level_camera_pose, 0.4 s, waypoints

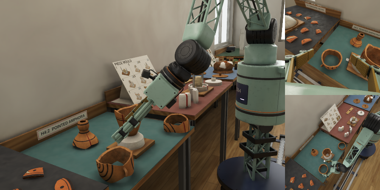R -85 331 795, -70 71 12, 18 2 98, 159. Base. Camera 1235, -1 26 97, 100 5 0
R479583449430571512518502598159 B500500500

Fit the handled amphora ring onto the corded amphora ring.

R481594446433571522530499595159
